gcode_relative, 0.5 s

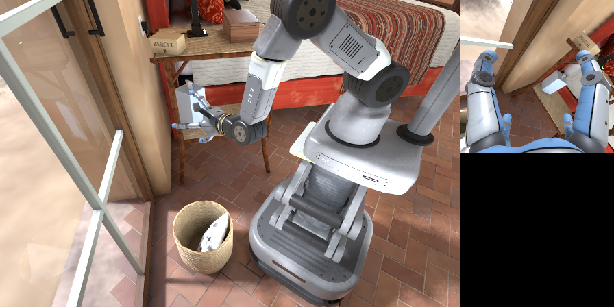R 209 -417 744, -18 -94 -30, -97 22 -11, 126, tips 0 -79 119, 78 0 119, 0 78 119, -78 0 119. Camera 660 28 1171, -60 -42 -68, -57 82 0

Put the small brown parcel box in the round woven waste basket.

G91 G1 X-52.2 Y-99.7 Z47.0 A2.7 B-7.5 C-4.1 S126.1
